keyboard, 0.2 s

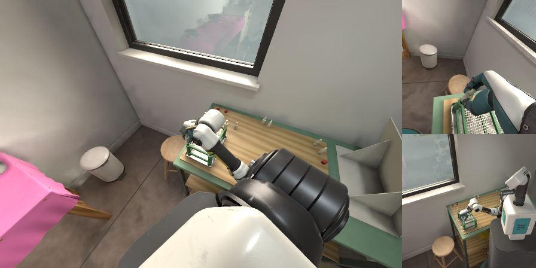R -65 537 388, -21 97 -13, -51 0 86, 11, tips 15 34 124, 24 60 125, 6 61 125, -10 43 56, -22 41 51. Base. Head -40 52. Camera 705, 0 79 62, 100 0 0

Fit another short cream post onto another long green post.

> d1 f1 s1 i1 q1 x11
